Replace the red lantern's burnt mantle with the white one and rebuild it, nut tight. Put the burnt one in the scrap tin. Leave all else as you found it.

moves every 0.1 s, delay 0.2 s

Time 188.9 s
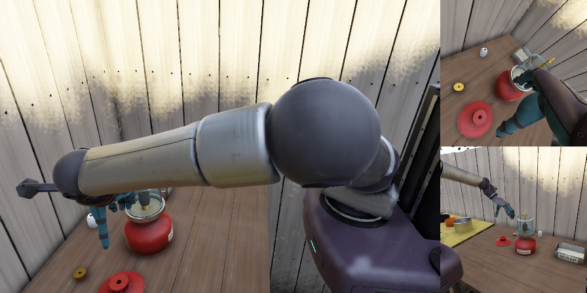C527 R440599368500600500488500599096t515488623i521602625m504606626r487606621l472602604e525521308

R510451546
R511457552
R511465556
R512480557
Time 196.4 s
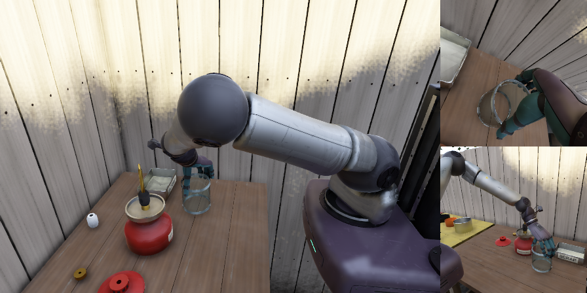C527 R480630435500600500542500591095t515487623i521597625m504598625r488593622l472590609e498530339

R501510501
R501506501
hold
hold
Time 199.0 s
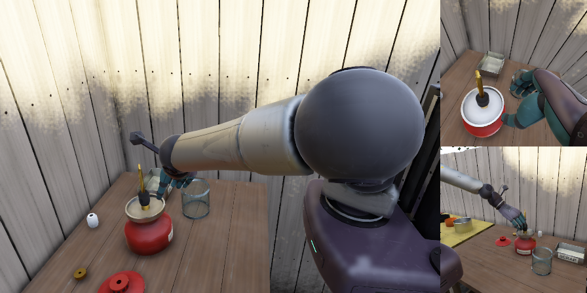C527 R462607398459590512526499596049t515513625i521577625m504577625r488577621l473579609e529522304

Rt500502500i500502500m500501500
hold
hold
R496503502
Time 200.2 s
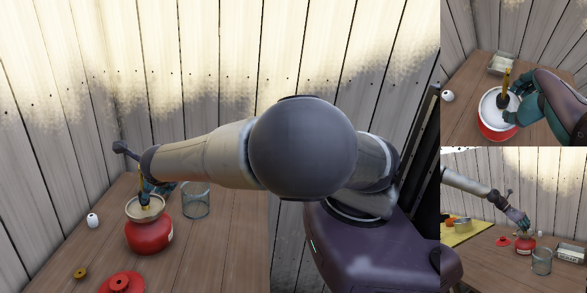C527 R450614401458590511526500597033t515522625i521570626m504571625r488571622l472572609e519529308

Rt501505498i500497498m500501499r500496500l500497500
Rt502507498
Rt501508498i500495499m500498500r500497500l500498500
Rt501506499
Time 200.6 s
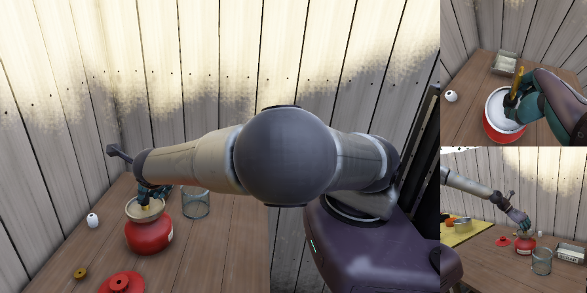C527 R448615401458590511526500597025t515527624i521567625m504567624r488563622l472564609e517530308

Ri500494499
R501495502
R501487501t502506499
R501474501
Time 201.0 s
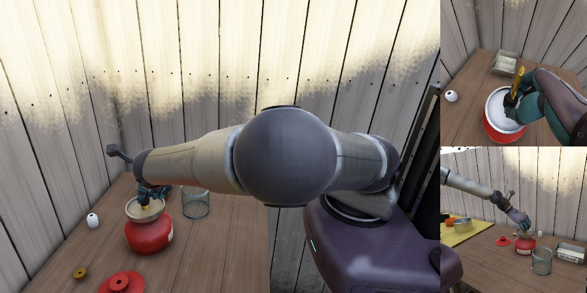C527 R448615401458590511526500597024t514527624i521567625m504566625r488561621l472564609e517530309

R501461501
R501452501
R501448501
R500447501
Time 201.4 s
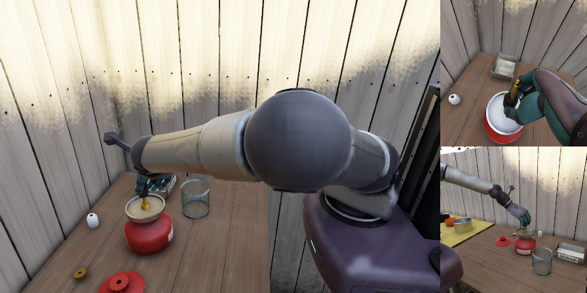C527 R448604401458590511526500597024t515527624i521567625m504566625r488561621l472564609e521524309

R500446501
R501450502
R501456502
R501470510500499500500
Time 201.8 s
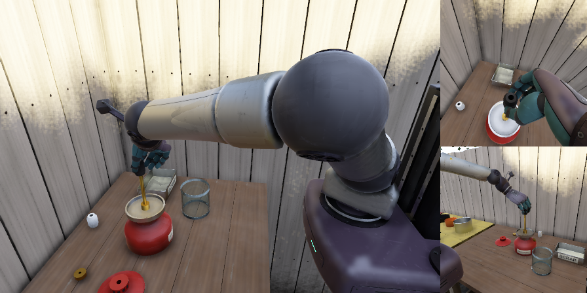C527 R447585401457590511525500597024t515527624i521567625m504566625r488561621l472564609e527516310

R498486521500497500500
R496503535500495499500
R494517546500492499500
R494526553500490500500
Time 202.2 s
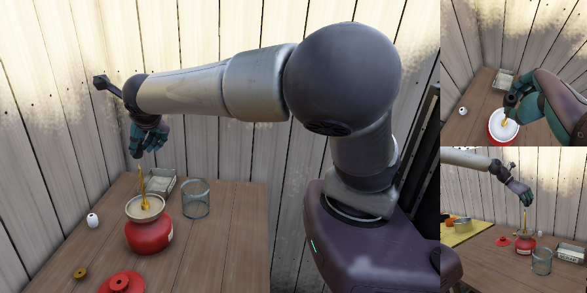C527 R446579407458590510523500597024t515527624i521567625m504566625r488561621l472564609e527512315

R494531556500489500500
R495534555500489500500
R494537554500488500500
R494539553500488500500
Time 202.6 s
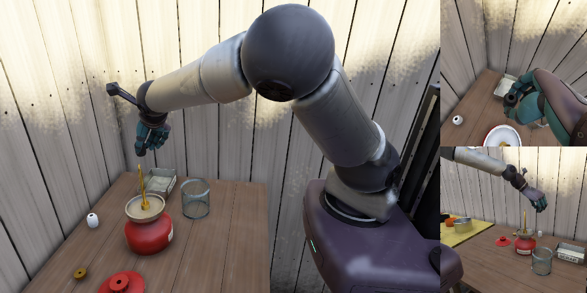C527 R443589425458591505510500599024t515527624i521567625m504566625r488561621l472564609e517508332

R494540552500488500500
R494542550500488499500
R494544549500488499500
R495546546500488500500
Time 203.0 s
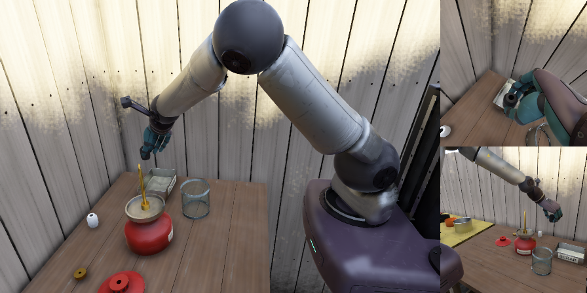C527 R440605445459591498494500600024t515527624i521567625m504566625r488561621l472564609e509507357

R495548544500488500500
R496549538500489500500
R496550532500491500500
R498545522500492500500
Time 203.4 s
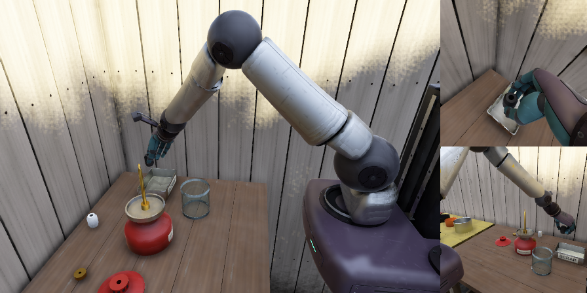C527 R438622459461592492480500598024t515527624i521567625m504566625r488561621l472564609e507513385

R499536513
R500522506500497501500
R500511501
hold
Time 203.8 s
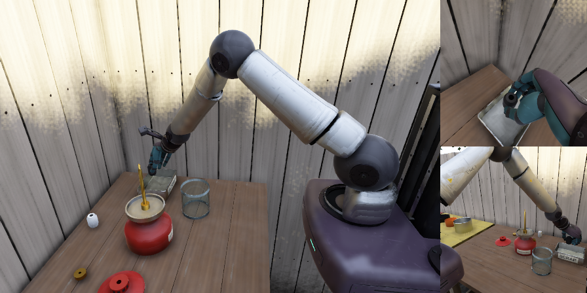C527 R437633464461592490475500597024t515527624i521567625m504566625r488561621l472564609e507521400

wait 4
R501499499
R501499498
hold
hold
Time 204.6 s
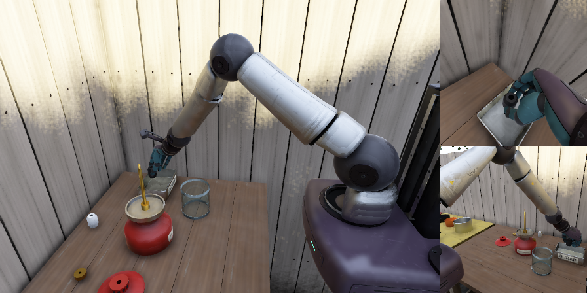C527 R437634464461591490474500597024t515527624i521567625m504566625r488561621l472564609e507522401

R501499499
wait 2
R502502499
R504505499501500501500
R505507499
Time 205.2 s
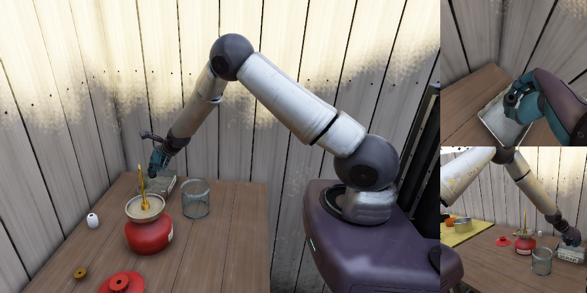C527 R437634463461591490474500597024t515527624i521567625m504566625r488561621l472564609e507522401

R504508499501500502500
R503512499
R503517499
R502523500
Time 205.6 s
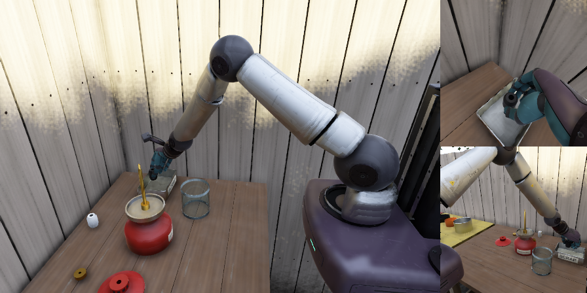C527 R438637463459591491474498597024t515527624i521567625m504566625r488561621l472564609e507523402

R501525500
R501523500
R501517499
R501510499
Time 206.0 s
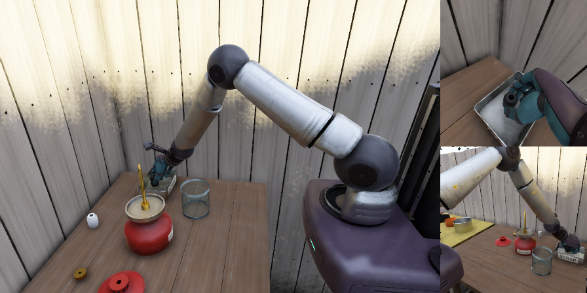C527 R438646463459591491474498597024t515527624i521567625m504566625r488561621l472564609e505529405

hold
hold
hold
R501498500t502505499i500496499
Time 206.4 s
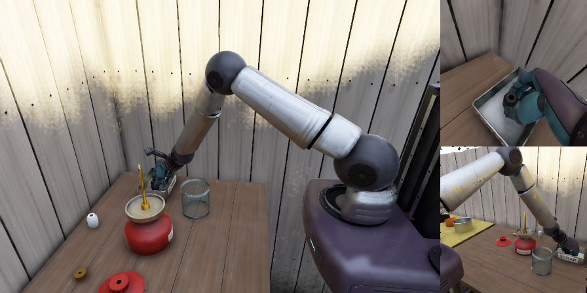C527 R439648463459591491474498597024t515527624i521567625m504566625r488561621l472564609e505531405

Rt501502500i500499500
R501497500t500499500i500501500m500501500r500501500l500501500
R501497499t499497500i500503500m500504500r500504500l500504500
R501493499t499495500i500505500m500506500r500506500l500506500
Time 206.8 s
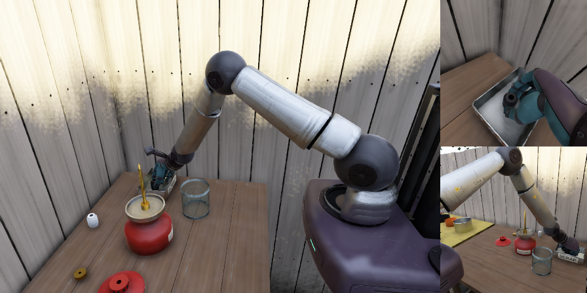C527 R439648463459591491474498597025t516526624i521568626m504566625r488561622l472564609e505531406

R501488499t500491500i500509500m500509500r500511500l500513500
R501479500t500493500i500506500r500512500l500511500
R500470499500501500500l500508500
R497458495500503500500t500499500
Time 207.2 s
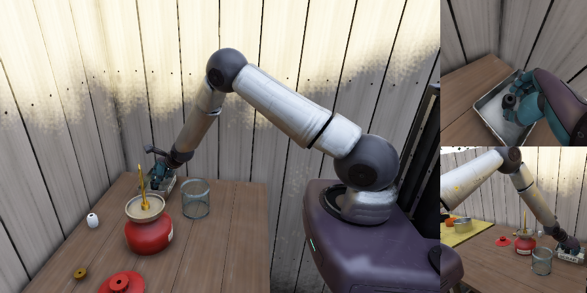C527 R439643463459591491474498597043t515518624i521576626m504576625r488574622l472577609e506528405

R492450489500504500500
R484449478500506500500
R475453468500507500500
R467463459499508500500
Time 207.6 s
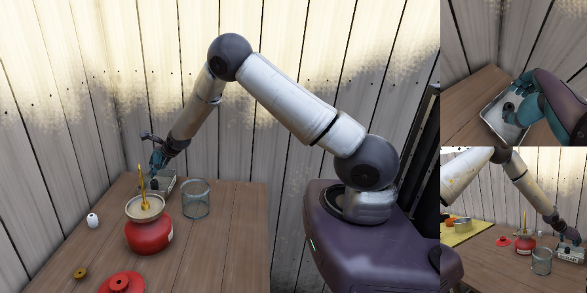C527 R436629460459591493479498598044t515517624i521576626m504576625r488577622l472579609e505519393

R461472454499508500500
R459483450500509501500
R457491448500509501500
R457500447500509501500
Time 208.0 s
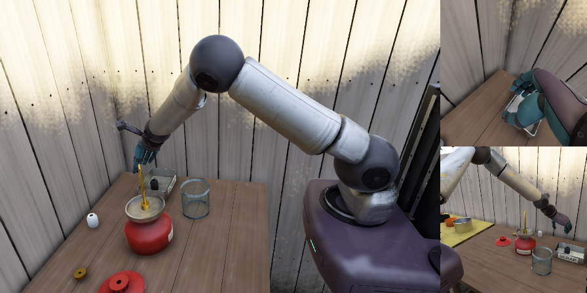C527 R424619445458591496488499599044t515517624i521576626m504576625r488577622l472579609e498523365

R458507448500508501500
R460516450500508501500
R462524453500508501500
R467533460500507500500
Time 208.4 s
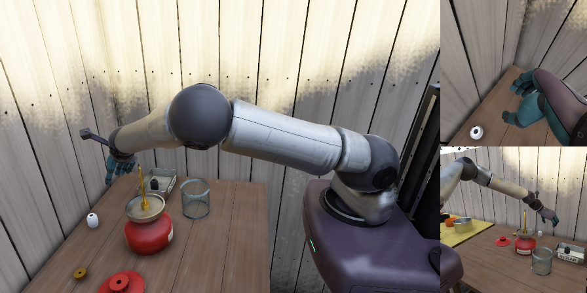C527 R407621425457590501500499600044t515517624i521576626m504576625r488577622l472579609e493540343

R474538468500506500500
R484536480500505501500
R492528490499503501500
R498516497
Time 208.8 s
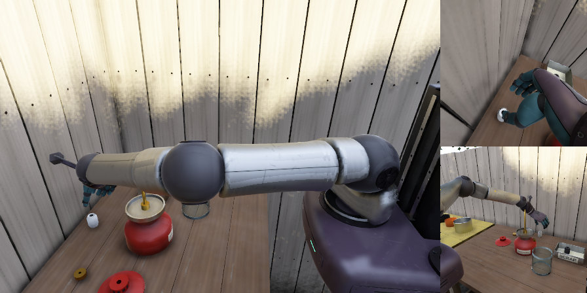C527 R399632415457590504507499600044t515517624i521576626m504576625r488577622l472579609e491558338

R500507500
hold
R501500501500500500500
hold
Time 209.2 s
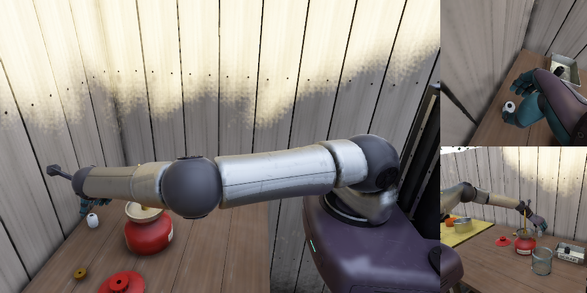C527 R398637414456590503508500600044t515517624i521576626m504576625r488577622l472579609e491561338

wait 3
R502499502
hold
hold
R501499501
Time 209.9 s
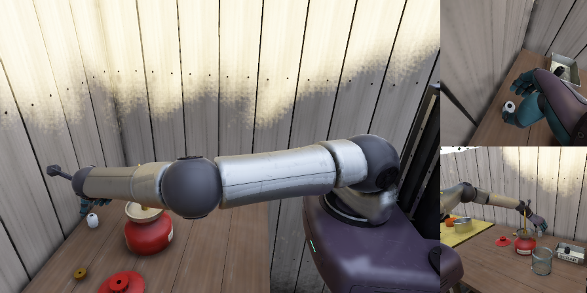C527 R398637414456590504508500600044t515517624i521576626m504576625r488577622l472579609e490561338

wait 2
R501506501
R501514501
R501523501
R501527501t500507500i500494500m500494500r500494500l500493500
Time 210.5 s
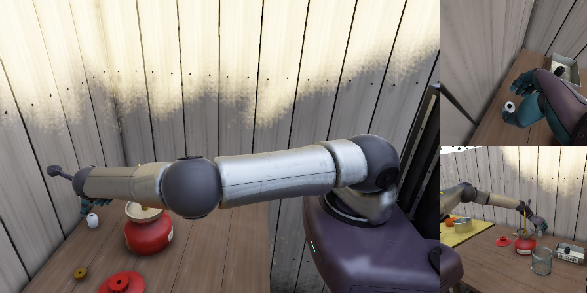C527 R398640414457590504508500600044t515517624i521576626m504576625r488577622l472579609e490563339

R502526501t500513500i500488500m500488500r500488500l500487500
R502521501t500512500i500487500m500488500r500488500l500488500
R501513501t500502500i500498500m500499500r500494500l501495500
Rt500506498i499497498m500500499r500496500l501497500
